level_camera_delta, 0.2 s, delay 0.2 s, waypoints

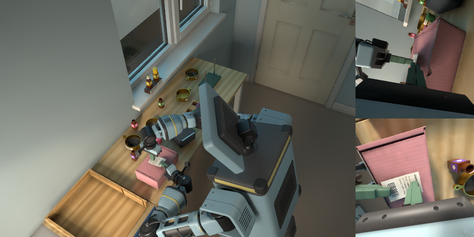R -221 1413 968, 0 100 -1, -85 0 52, 0. L -164 1411 926, -60 24 76, 22 97 -13, 0. Base. Camera 2362, -4 75 67, 100 6 0

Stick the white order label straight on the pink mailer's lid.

R500509500500499500500 L500500500 B500500500
